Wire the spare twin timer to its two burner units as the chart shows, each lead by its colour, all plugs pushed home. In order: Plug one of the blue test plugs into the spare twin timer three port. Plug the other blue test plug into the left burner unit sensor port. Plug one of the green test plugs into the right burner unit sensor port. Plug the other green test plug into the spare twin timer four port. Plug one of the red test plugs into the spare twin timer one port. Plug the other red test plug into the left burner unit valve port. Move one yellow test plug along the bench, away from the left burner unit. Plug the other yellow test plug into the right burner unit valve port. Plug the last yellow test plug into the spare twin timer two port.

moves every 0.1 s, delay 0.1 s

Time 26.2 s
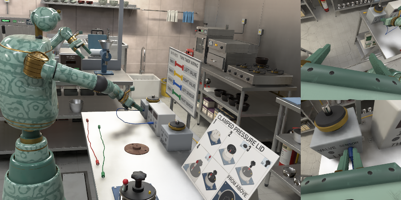C517 R496667729580556522527500404013e439608651 L394601817574567493478514403110e304614805

R498500499
hold
hold
hold
R498500499500500500521
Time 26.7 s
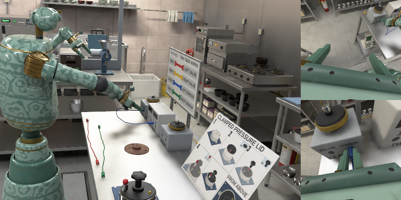C517 R496668729580555522527500404013e439608651 L394601818574567493478514403110e304614805

hold
hold
R500499499
hold
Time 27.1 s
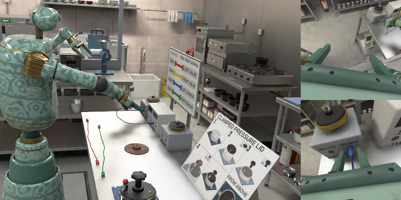C517 R495668729580555522527500404034e439608651 L394601817574567493478514403110e304614805

hold
hold
R493489497500500499500
R486479491501501497500
R484477476501506496500e510493479
